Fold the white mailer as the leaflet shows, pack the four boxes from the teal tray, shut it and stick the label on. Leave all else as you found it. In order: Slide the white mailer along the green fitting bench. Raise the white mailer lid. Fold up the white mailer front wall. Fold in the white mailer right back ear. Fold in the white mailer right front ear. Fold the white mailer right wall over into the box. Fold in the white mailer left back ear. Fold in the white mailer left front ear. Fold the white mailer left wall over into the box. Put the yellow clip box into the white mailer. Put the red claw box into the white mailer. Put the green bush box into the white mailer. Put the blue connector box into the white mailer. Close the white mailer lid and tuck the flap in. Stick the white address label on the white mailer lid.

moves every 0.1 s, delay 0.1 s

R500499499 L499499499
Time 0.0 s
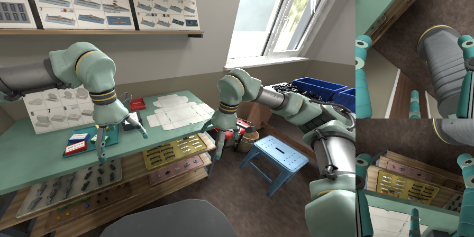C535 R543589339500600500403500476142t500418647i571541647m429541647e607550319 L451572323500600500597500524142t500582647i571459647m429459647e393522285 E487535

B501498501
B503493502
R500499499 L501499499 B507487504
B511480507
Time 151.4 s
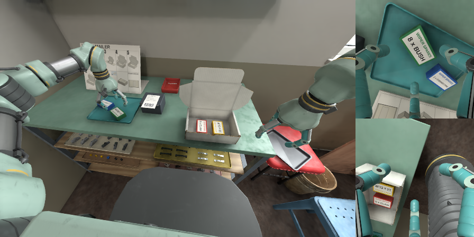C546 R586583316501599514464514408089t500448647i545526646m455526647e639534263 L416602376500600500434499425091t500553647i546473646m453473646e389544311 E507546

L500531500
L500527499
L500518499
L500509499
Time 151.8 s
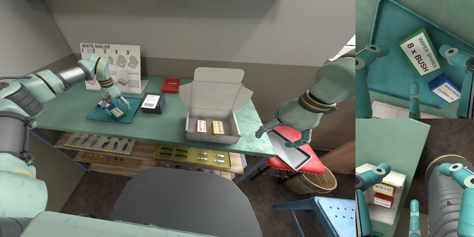C546 R586583316501599514464513408089t500448647i545526646m455526647e639534263 L416612376500600500435500424091t500553647i546473646m453473646e389549311 E507546

L500503499
Lt500496500i496502500m504502500
Lt500488500i489506500m511506500
Lm511506500
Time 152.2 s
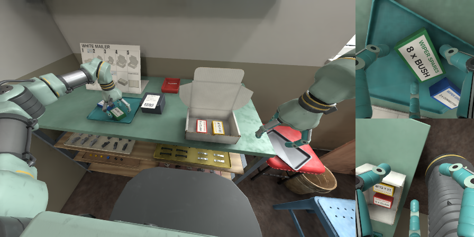C546 R586583316501599514464513408089t500448647i545526646m455526647e639534263 L416613376500600500435500424088t500552647i545474646m455474646e389550311 E507546

Lt500488500i490506500m510506500
Lt500489500i490506500m510506500
Lt500496499i496503499m504503499
Lt500490497i490508497m510508497
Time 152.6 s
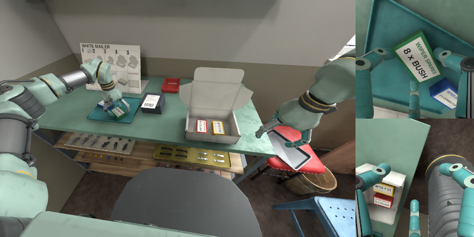C546 R586583316501599514464513408089t500448647i545526646m455526647e639534263 L416613376500600500435500424067t500542648i535478647m465478647e389550311 E507546

Lt500483495i483512494m517513494
Lt500482495i483513494
Lt500478494i483515494m514512495
Li491513496m510514496
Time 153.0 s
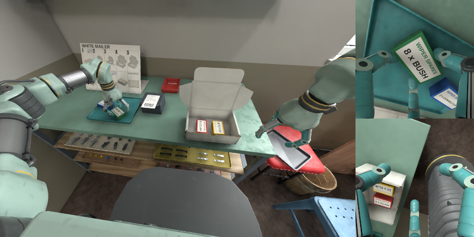C546 R586583316501599514464513408089t500448647i545526646m455526647e639534263 L416613376500600500435500424055t500542647i525481644m474480645e389550311 E507546

Lt500480495i496514498m505514497
Li499514498m503515497
hold
Li499515497m502516497
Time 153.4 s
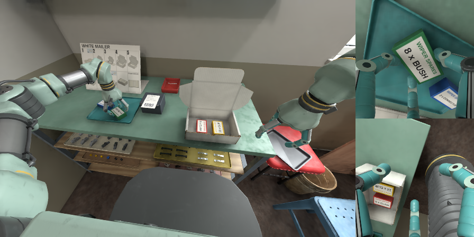C546 R586583316501599514464513408089t500448647i545526646m455526647e639534263 L416613376500600500435500424052t500543647i523482644m476481644e389550311 E507546

Li500515497m501516497
hold
L501498499i501515498m500516498
Lt500478494i502515498
Li503515498m499516497
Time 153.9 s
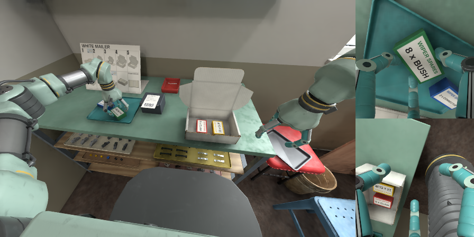C546 R586583316501599514464513408089t500448647i545526646m455526647e639534263 L416613376500600500435500424052t500544647i523483644m476483645e389550311 E507546

hold
hold
L500491499
L500481499
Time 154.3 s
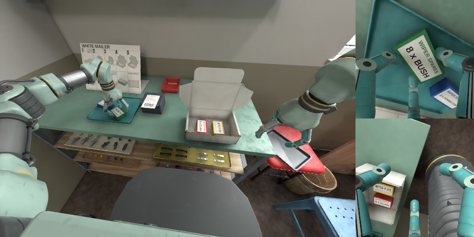C546 R586583316501599514464513408089t500448647i545526646m455526647e639534263 L416613376500600500435500424052t500545647i524484644m476483644e389549311 E507546

L500463499
L503447498500501500500
L513441495499506500500
L528444491498512500500
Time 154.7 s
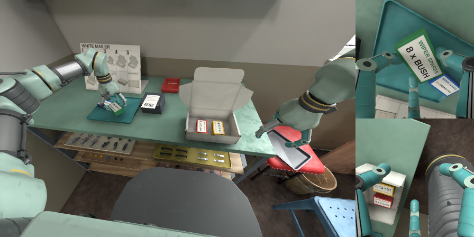C546 R586583316501599514464513408089t500448647i545526646m455526647e639534263 L417599376500600500433500425052t500545647i524484644m476483644e390542311 E507546

L545461487497519500500
L557477484496524500500
L565490483495528500500
L568496482495529499500
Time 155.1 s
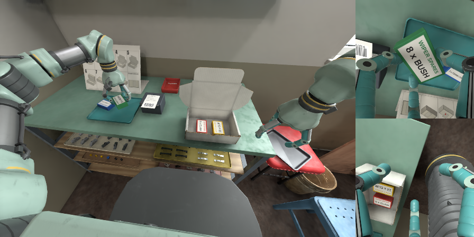C546 R586583316501599514464513408089t500448647i545526646m455526647e639534263 L434589372499600496417497444052t500545647i524484644m476483644e396535315 E507546

L568498481495530498500
L568498480495529498500t500476494m498515498
L568498479496529498500
L568499478497527498500
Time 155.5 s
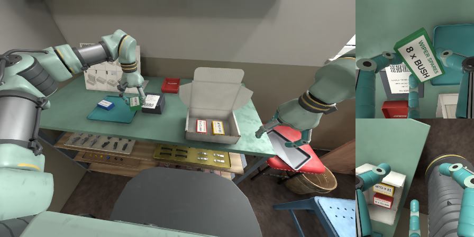C546 R585583316501599514464513408089t500448647i545526646m455526647e639534263 L456589366499600491404496474053t500545647i524484644m476483644e407534321 E507546

L567499475498523497500
L565500471500520497500
L564500468502517498500
L563501467504514498500
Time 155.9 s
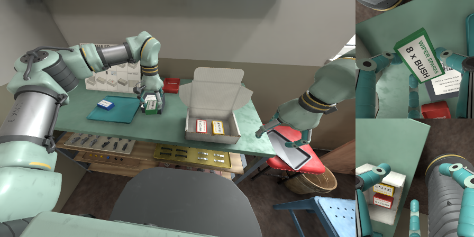C546 R585584316501599514464513408089t500448647i545526646m455526647e639534263 L478589358499600491400498498053t500545647i524484644m476483644e419534326 E507546

L564500470504511498500
L565500475504509498500
L567499482
L569499487502503499500
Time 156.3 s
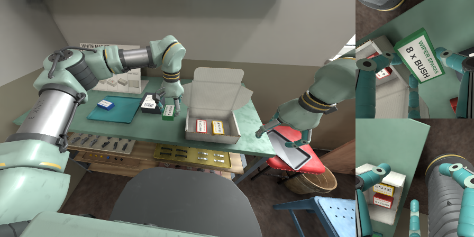C546 R585583316501599514464513408089t500448647i545526646m455526647e639534263 L499590350499600495400500510053t500545647i524484644m476483644e433534330 E507546

L570499491502501499500
L570499493
L569499494502500499500
L569498495502500499500
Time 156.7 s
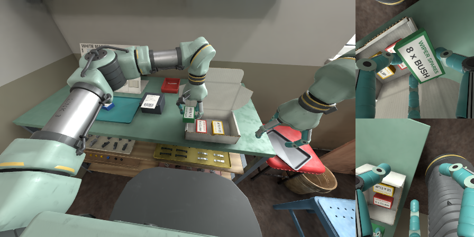C546 R585584316501599514464513408089t500448647i545526646m455526647e638534263 L522590348499600497401500511053t500545647i524484644m476483644e455534330 E507546

L569498494503500499500
L569500494
L564507494
L556514495502500500500i503513499m499514498
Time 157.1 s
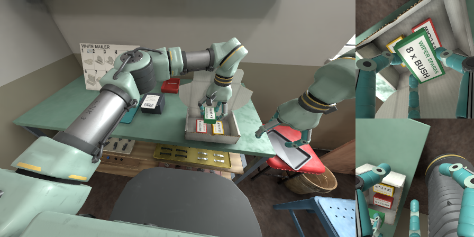C546 R585584316501599514464513408089t500448647i545526646m455526647e638534263 L545590347500600498401500511053t500545647i524484644m476484644e478535325 E507546

L537514496
L519508498
hold
L500499499501500499500
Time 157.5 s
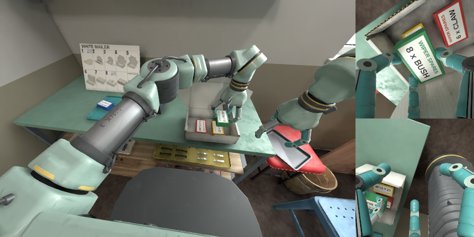C546 R585584316501599514464513408089t500448647i545526646m455526647e638534264 L554594347499600500401499510053t500545647i524484645m476483645e488537321 E507546

hold
hold
hold
L497517499500499500500
